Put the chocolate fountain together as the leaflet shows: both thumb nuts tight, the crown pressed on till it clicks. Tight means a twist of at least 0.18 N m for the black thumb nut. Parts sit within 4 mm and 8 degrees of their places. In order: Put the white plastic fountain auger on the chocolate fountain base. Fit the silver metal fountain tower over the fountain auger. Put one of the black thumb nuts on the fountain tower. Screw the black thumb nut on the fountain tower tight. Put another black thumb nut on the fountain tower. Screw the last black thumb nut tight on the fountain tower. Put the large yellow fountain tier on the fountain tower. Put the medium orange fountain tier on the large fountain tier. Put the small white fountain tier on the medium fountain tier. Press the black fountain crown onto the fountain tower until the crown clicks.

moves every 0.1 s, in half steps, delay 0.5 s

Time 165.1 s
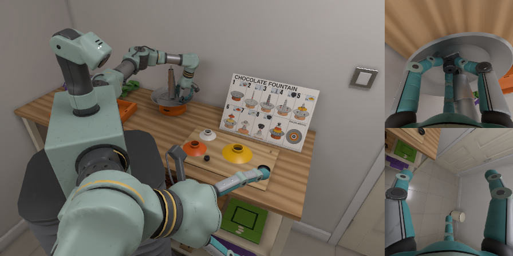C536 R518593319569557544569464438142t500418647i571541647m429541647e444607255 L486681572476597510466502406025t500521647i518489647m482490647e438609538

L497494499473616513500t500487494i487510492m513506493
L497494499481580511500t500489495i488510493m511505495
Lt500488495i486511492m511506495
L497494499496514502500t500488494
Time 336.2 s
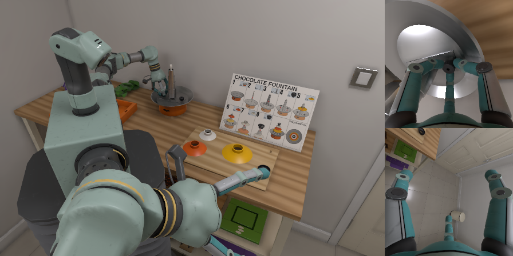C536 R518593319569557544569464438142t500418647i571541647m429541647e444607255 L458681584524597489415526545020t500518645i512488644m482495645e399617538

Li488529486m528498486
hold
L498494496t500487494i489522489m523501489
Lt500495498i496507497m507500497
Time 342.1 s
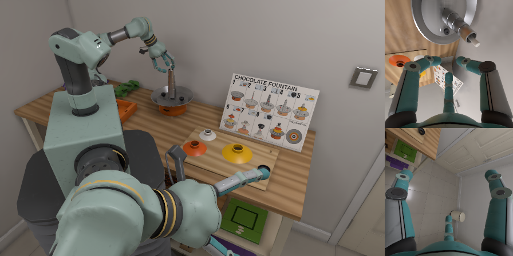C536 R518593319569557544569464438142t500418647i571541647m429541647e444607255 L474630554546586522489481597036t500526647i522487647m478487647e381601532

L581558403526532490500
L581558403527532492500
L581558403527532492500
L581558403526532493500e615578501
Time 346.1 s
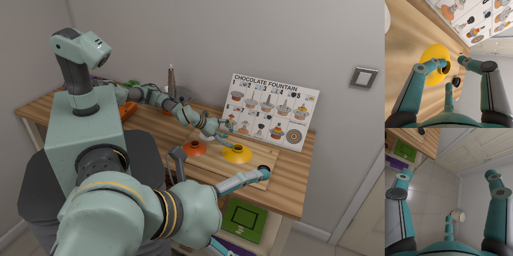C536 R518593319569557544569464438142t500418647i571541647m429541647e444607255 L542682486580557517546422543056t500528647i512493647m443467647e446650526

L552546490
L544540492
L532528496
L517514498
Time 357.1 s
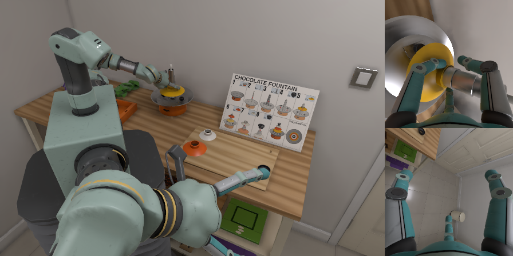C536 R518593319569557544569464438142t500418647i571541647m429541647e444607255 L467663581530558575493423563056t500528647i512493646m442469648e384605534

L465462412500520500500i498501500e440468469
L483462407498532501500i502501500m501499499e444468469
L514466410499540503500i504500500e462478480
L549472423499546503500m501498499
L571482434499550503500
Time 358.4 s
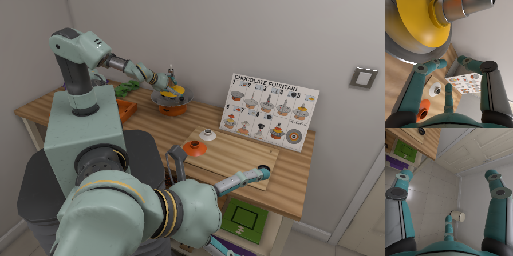C536 R518593319569557544569464438142t500418647i571541647m429541647e444607255 L480655547561561550527424559055t500528647i512493647m444467647e377600530

L519542414496550502500
L517542411496550502500
L515544407496550502500
L515544403498548501500
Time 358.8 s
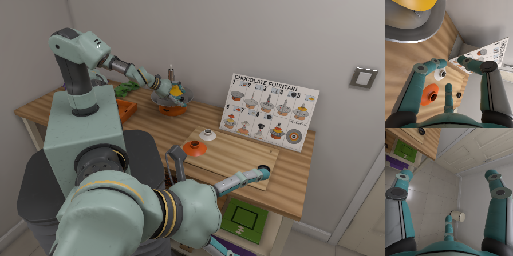C536 R518593319569557544569464438142t500418647i571541647m429541647e444607255 L487661533572562530544425549055t500528647i512493647m444467647e380602532

L516548400498548501500
L516552404498546501500
L523554430498538501500
L530552459498528501500
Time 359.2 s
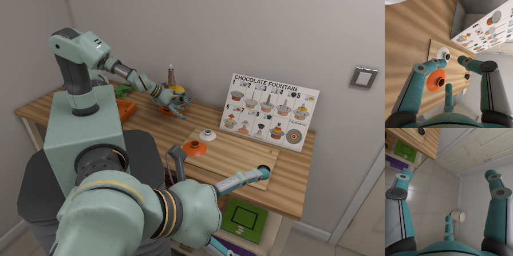C536 R518593319569557544569464438142t500418647i571541647m429541647e444607255 L491668517577563507557426535055t500528647i512493647m444467647e384605534

L524534485
L511516494
hold
hold
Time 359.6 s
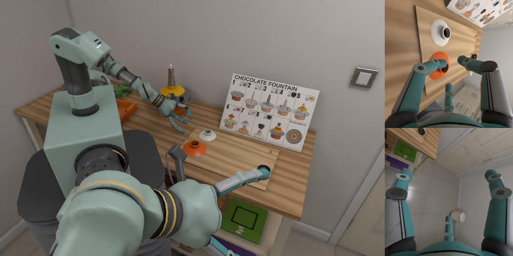C536 R518593319569557544569464438142t500418647i571541647m429541647e444607255 L494677500576564485565427519055t500528647i512493647m444467647e392612537

hold
hold
L500498500
L501498502
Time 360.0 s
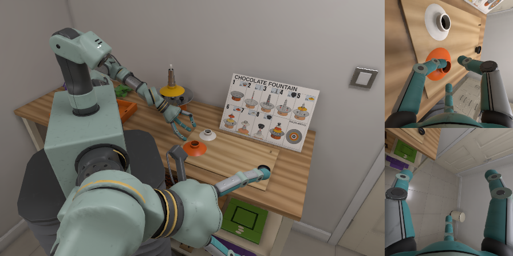C536 R518593319569557544569464438142t500418647i571541647m429541647e444607255 L498682498574564480567427515055t500528647i512493647m444467647e396616537

hold
L498498501
hold
hold
L509516488
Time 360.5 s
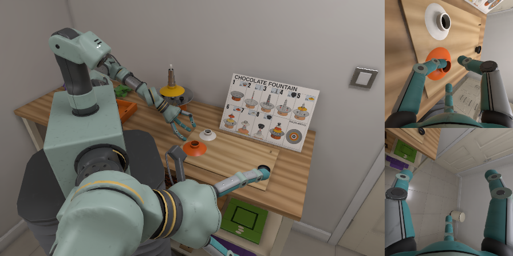C536 R518593319569557544569464438142t500418647i571541647m429541647e444607255 L498682498574564480567427515055t500528647i512493647m444467647e396616537

L521534477
L534550466
L535552465
L531544469e550548500
L524530478
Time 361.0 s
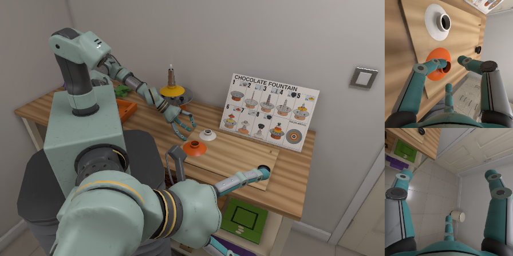C536 R518593319569557544569464438142t500418647i571541647m429541647e444607255 L498683498574564480567427515055t500528647i512493647m444467647e396616538

L514516488
hold
hold
hold
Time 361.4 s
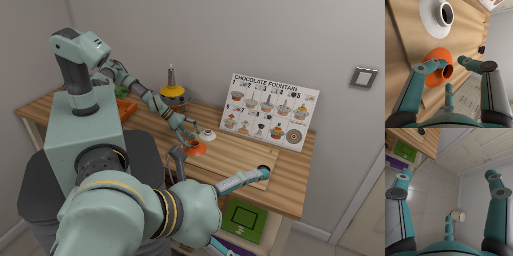C536 R518593319569557544569464438142t500418647i571541647m429541647e444607255 L504691492574564480567427515055t500528647i512493647m444467647e405626538

hold
hold
hold
L496498500
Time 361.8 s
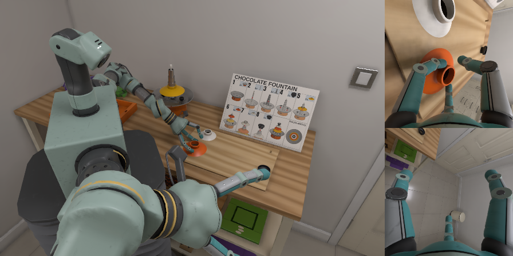C536 R518593319569557544569464438142t500418647i571541647m429541647e444607255 L506694491574564480567427515055t500528647i512493646m444467647e408629538

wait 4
Lm509505501
hold
Lm509505501
Lm509505500
Lm510505500
Lm510504500
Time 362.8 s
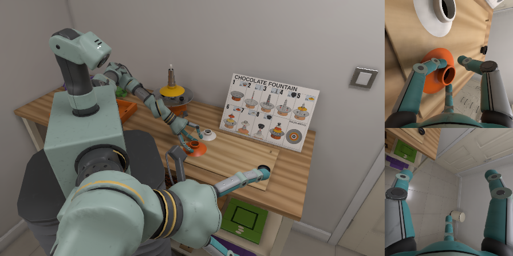C536 R518593319569557544569464438142t500418647i571541647m429541647e444607255 L506694491574564480567427515055t500528647i512493646m444468647e408628538

Lm511503500
Li498499500m511502499
Li496498500m511501499
Li494497500m512501499
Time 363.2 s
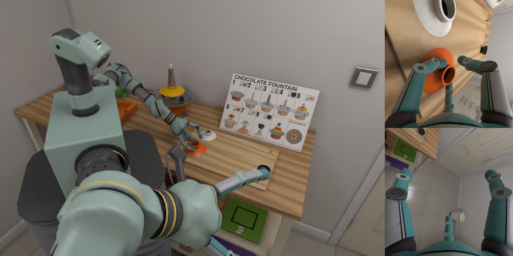C536 R518593319569557544569464438142t500418647i571541647m429541647e444607255 L506694491574564480567427515048t500528647i512493647m453474648e408628538

Li491497499
Li490497498
hold
L499498498
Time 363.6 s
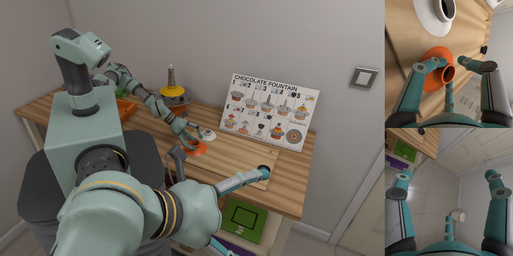C536 R518593319569557544569464438142t500418647i571541647m429541647e444607255 L506694491574564480567427516045t500528647i514494647m458477648e408628538

L499486498
L497468499
L497444506501494502500
L496422518500486500500
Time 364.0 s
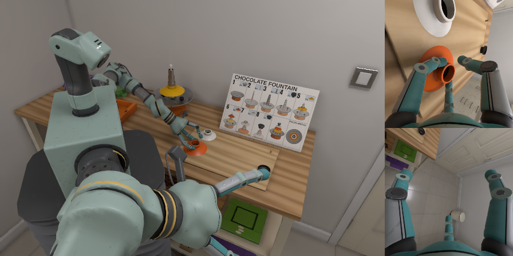C536 R518593319569557544569464438142t500418647i571541647m429541647e444607255 L506693491574564480567427516045t500528647i514495648m459476648e408628538

L493408541500474500500
L491402567500464500500
L488402586500456500500
L487404596500454500500
L486406599500454500500
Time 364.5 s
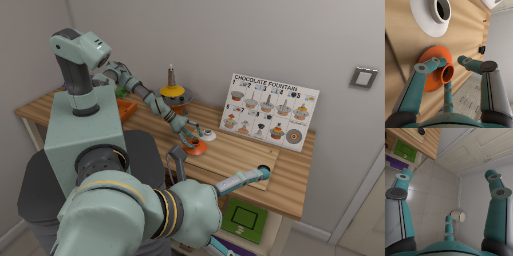C536 R518593319569557544569464438142t500418647i571541647m429541647e444607255 L506688492574564482567428517045t500528647i514494648m460473648e406625538

L485408602500454500500
L485410602502452499500
L483412603502452499500
L480412600500452500500
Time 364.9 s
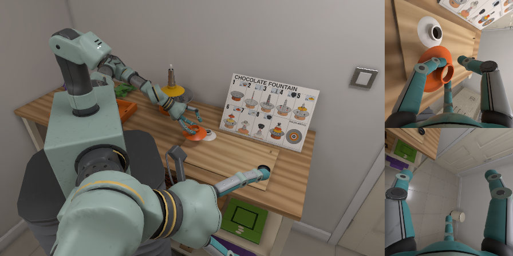C536 R518593319569557544569464438142t500418647i571541647m429541647e444607255 L504672503576564498562428530045t500528647i514494648m460473648e399616538

L475410600500454500500
L468410600500454500500
L462412596502454499500
L451414593500452500500
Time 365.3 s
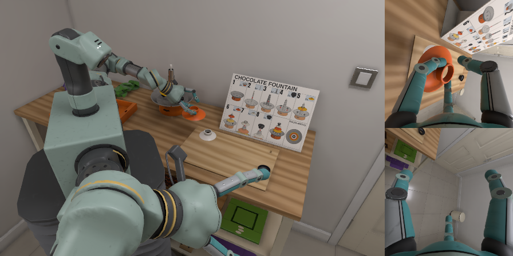C536 R518593319569557544569464438142t500418647i571541647m429541647e444607255 L502657522574564519551428546045t500528647i514494648m460473648e393610537

L442414589500452500500
L429418582500452500500
L420422578502454499500
L414432579502454499500
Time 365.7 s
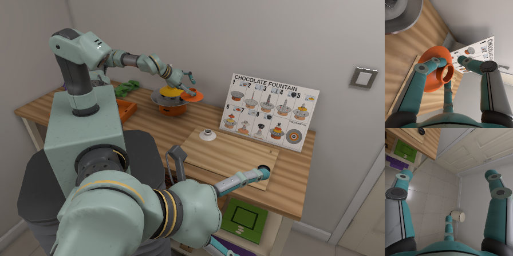C536 R518593319569557544569464438142t500418647i571541647m429541647e444607255 L497642540566564538537428558045t500528647i514494648m460473648e391608536

L414446584500454500500
L425472592501454502500
L440498595501460502500e496504500
L455514584501472502500
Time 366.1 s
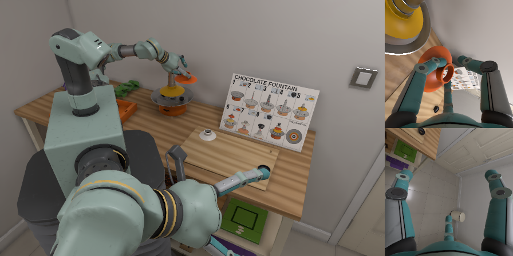C536 R518593319569557544569464438142t500418647i571541647m429541647e444607255 L487628555553565555519428567045t500528647i514494648m460473648e388605535

L469516567
L479510541
hold
hold
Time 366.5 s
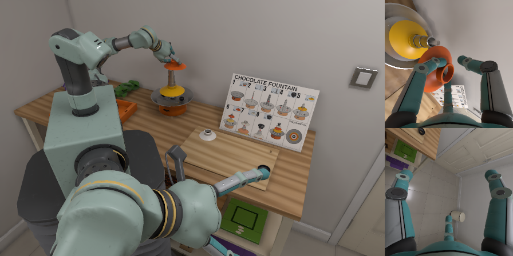C536 R518593319569557544569464438142t500418647i571541647m429541647e444607255 L473620570536564567501428569045t500528647i514494648m460473648e385604534

hold
hold
hold
hold
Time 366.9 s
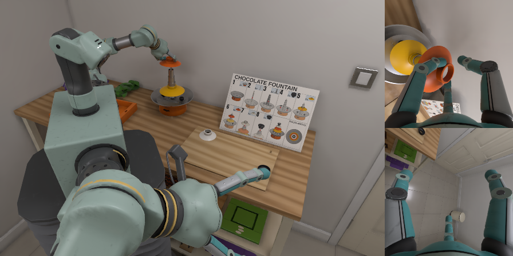C536 R518593319569557544569464438142t500418647i571541647m429541647e444607255 L467623582530565570495428569045t500528647i514494648m460473648e383604533

hold
L498496496
hold
hold
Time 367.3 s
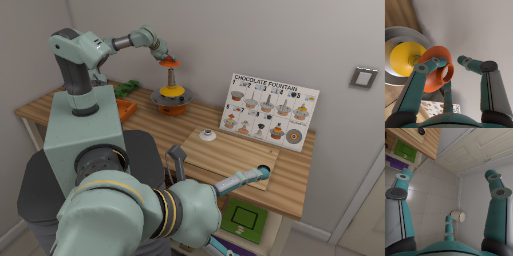C536 R518593319569557544569464438142t500418647i571541647m429541647e444607255 L467623582530564570495427569045t500528647i514494648m460473648e383604533

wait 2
L500506496503500494500
L500518491508500489500
L500542491
L497564495
L498584496
L499590498
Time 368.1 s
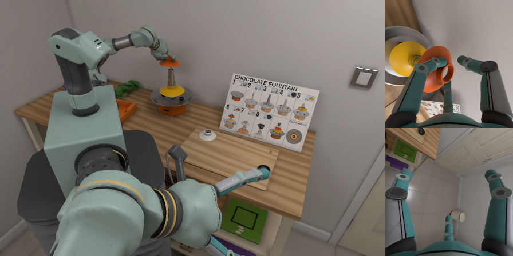C536 R518593319569557544569464438142t500418647i571541647m429541647e444607255 L468623581530564571494427568045t500528647i514494648m460473648e383604533

L499580498
L497562499
L496546497
L496538497
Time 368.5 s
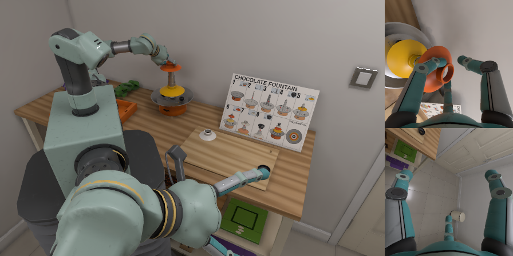C536 R518593319569557544569464438142t500418647i571541647m429541647e444607255 L468632581533560573491425566045t500528647i514494648m460473648e379603532

L496534497
L497532499
L497530499
L497528499
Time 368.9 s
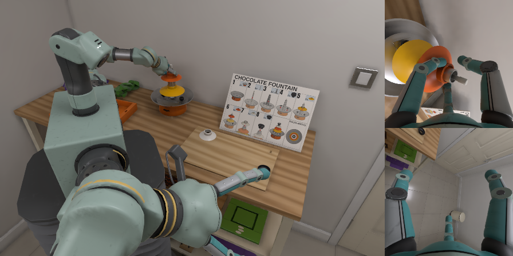C536 R518593319569557544569464438142t500418647i571541647m429541647e444607255 L468645581533561573491425566045t500528647i513493648m460473648e379603532

L497518499
hold
hold
hold
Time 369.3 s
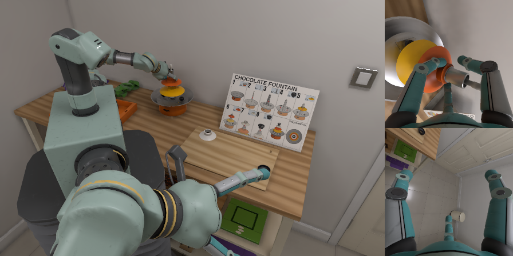C536 R518593319569557544569464438142t500418647i571541647m429541647e444607255 L468651580533561572491426566045t500528647i513493648m460473648e379604532

hold
Li500499500m491495500
Li500499500
Lm491494500
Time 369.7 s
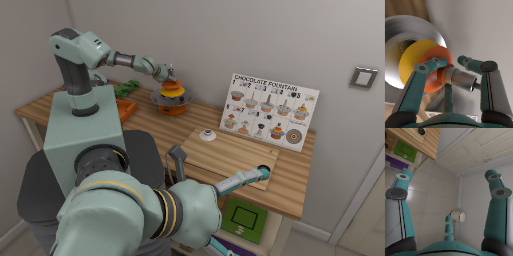C536 R518593319569557544569464438142t500418647i571541647m429541647e444607255 L468653580533560573491425566045t500528647i513495648m459474648e380604532

Lm493495499
Li501499501m499499500
Lm502501500
Lm504502500
Li500499500m503502500
hold
